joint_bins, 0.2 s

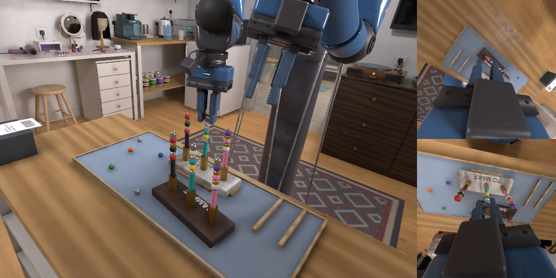R joints -31 11 93 0 -104 -169, 448 1 179, 0 0 -100, -34 94 0, 18. L joints -3 14 111 -1 -104 33, 565 191 305, 34 0 -94, 46 -87 17, 23. Torso joints 827. Base. Camera 892 354 404, -71 -55 -45, -64 77 7

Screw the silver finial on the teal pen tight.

127 127 129 127 129 127 22 128 128 128 128 128 128 61 128 128 128 128
